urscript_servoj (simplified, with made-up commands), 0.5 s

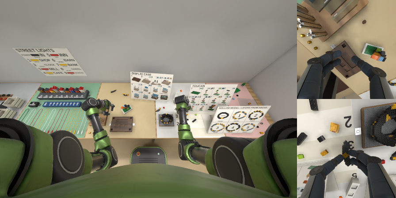R joints 4 3 88 -38 -90 -91, 478 -309 78, 0 4 -100, 5 100 4, 13, tips 0 -15 146, 12 13 147, -12 16 147. L joints 27 -3 108 37 -89 115, 453 338 162, 0 1 -100, 73 -68 0, 24, tips 0 21 146, 12 -20 147, -12 -20 147. Torso joints 769. Base. Head 0 59. Camera 101 0 960, 51 0 -86, 0 -100 0
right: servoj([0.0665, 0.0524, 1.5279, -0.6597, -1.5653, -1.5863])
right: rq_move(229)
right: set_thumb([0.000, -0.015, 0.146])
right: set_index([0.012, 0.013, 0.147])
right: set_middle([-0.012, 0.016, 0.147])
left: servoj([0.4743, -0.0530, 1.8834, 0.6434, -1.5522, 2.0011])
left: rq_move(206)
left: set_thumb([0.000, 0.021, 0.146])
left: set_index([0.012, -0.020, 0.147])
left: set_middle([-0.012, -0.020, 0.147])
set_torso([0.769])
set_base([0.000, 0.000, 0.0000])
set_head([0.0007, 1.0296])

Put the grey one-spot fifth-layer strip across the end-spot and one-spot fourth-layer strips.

right: servoj([-0.1358, -0.1174, 1.7499, -0.5579, -1.2639, -2.1044])
right: rq_move(255)
right: set_thumb([0.000, -0.011, 0.144])
right: set_index([0.012, 0.009, 0.145])
right: set_middle([-0.012, 0.011, 0.145])
left: servoj([0.4736, -0.0520, 1.8812, 0.6431, -1.5511, 2.0012])
left: set_thumb([0.000, 0.020, 0.146])
set_base([0.000, 0.000, -0.0005])
